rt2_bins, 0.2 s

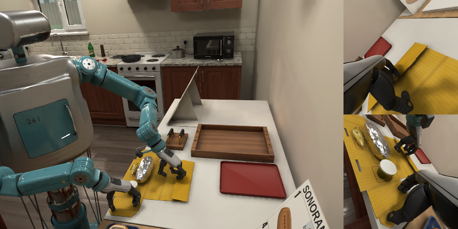R 462 79 16, 1 1 -100, 46 89 1, 62, tips 13 6 124, 22 83 126, 4 83 125. L 491 299 13, -4 -2 -100, -90 -43 5, 27, tips 16 -16 107, 17 -73 107, 7 -43 74. Base. Camera 1086 -250 670, -66 63 -41, 71 70 -7

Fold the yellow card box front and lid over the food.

0 128 128 128 128 128 128 132 128 130 128 128 127 128 128 127 128 125 127 123 128 128 128 181 128 128 128 128 127 128 128 128 128 128 128 128
